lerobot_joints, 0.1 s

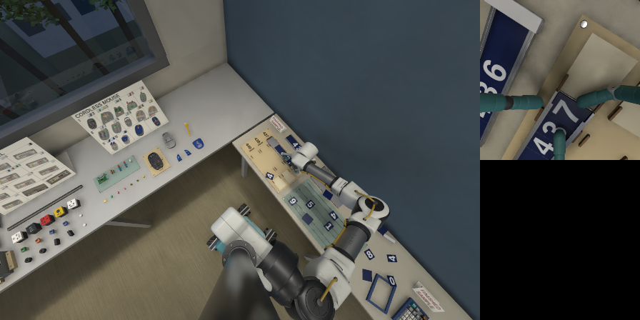R joints 76 11 -114 89 68 -55 -82, 559 101 -11, 12 15 -98, -98 18 -10, 46, tips 0 -29 167, 26 14 168, -26 14 168. Torso joints 453. Base. Camera 21 34 1145, 26 25 -93, 69 -72 0
{"j1.pos": 76.4, "j2.pos": 11.3, "j3.pos": -113.6, "j4.pos": 88.9, "j5.pos": 67.7, "j6.pos": -55.2, "j7.pos": -82.4, "grip.pos": 26, "thumb_x.pos": 0.0, "thumb_y.pos": -29.2, "thumb_z.pos": 167.2, "index_x.pos": 25.5, "index_y.pos": 14.5, "index_z.pos": 167.9, "middle_x.pos": -25.9, "middle_y.pos": 14.2, "middle_z.pos": 167.7, "t1.pos": 453.3, "forward.pos": 0.0, "left.pos": 0.0, "turn_left.pos": 0.0}

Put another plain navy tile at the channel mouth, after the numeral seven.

{"j1.pos": 76.2, "j2.pos": 10.4, "j3.pos": -113.5, "j4.pos": 88.0, "j5.pos": 67.8, "j6.pos": -55.3, "j7.pos": -82.4, "grip.pos": 27, "thumb_x.pos": 0.0, "thumb_y.pos": -28.8, "thumb_z.pos": 166.8, "index_x.pos": 26.1, "index_y.pos": 14.5, "index_z.pos": 168.0, "middle_x.pos": -26.1, "middle_y.pos": 13.5, "middle_z.pos": 167.6, "t1.pos": 453.3, "forward.pos": 0.0, "left.pos": 0.0, "turn_left.pos": 0.0}
